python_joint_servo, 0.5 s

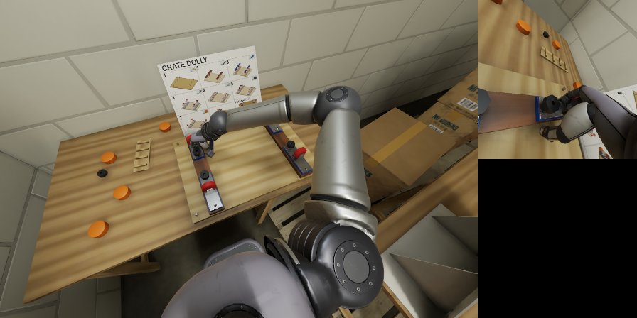R joints 108 41 56 104 -96 -30 23, 520 -37 71, 0 0 -100, 71 70 0, 28, tips 12 12 104, 13 70 106, 5 37 62, -9 34 55. Torso joints 734. Base. Head -23 57. Camera 116 -27 593, 50 -21 -84, -39 -92 0
arm.servo_j([1.885, 0.721, 0.984, 1.822, -1.684, -0.532, 0.403])
arm.gripper.move(0.028)
arm.move_thumb(0.012, 0.012, 0.104)
arm.move_index(0.013, 0.070, 0.106)
arm.move_middle(0.005, 0.037, 0.062)
arm.move_ring(-0.009, 0.034, 0.055)
torso.move(0.734)
base.move(0.000, 0.000, 0.000)
head.move(-0.398, 0.999)

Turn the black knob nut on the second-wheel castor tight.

arm.servo_j([1.913, 0.797, 0.970, 1.970, -1.819, -0.563, 0.535])
arm.gripper.move(0.025)
arm.move_index(0.013, 0.062, 0.105)
arm.move_middle(0.005, 0.037, 0.063)
base.move(0.000, 0.000, -0.001)
